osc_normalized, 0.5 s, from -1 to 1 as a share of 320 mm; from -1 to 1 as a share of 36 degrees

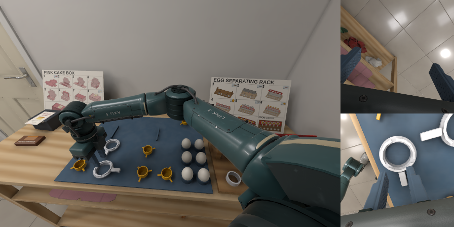R 487 41 92, -2 0 -100, 79 -61 -1, 30. L 314 475 207, 0 0 -100, 0 100 0, 110. Base. Head -31 35. Camera 105 -44 509, 70 -41 -58, -51 -86 0

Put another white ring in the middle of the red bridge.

[0.005, 0.018, -0.028, -0.002, -0.003, 0.005, 0.46, 0.000, 0.000, 0.000, 0.000, 0.000, 0.000, -1.00, 0.000, 0.000, 0.000, 0.000, 0.000]
